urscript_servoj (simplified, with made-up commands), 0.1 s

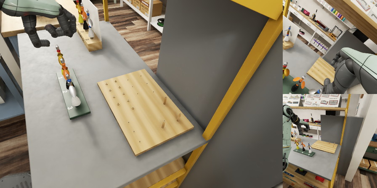R joints 3 13 144 -5 -108 2, 545 -19 281, 19 -3 -98, 97 -15 19, 34, tips 21 20 134, 21 93 135, 8 52 90, -14 48 80. Torso joints 720. Base. Camera 408 -553 570, 48 51 -72, 77 -64 6
servoj([0.0454, 0.2219, 2.5048, -0.0842, -1.8889, 0.0436])
rq_move(180)
set_thumb([0.021, 0.020, 0.134])
set_index([0.021, 0.093, 0.135])
set_middle([0.008, 0.052, 0.090])
set_ring([-0.014, 0.048, 0.080])
set_torso([0.720])
set_base([0.000, 0.000, 0.0000])

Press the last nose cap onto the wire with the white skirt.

servoj([0.0391, 0.2173, 2.5049, -0.0898, -1.8764, 0.0461])
rq_move(181)
set_thumb([0.020, 0.020, 0.134])
set_base([0.000, 0.000, -0.0005])
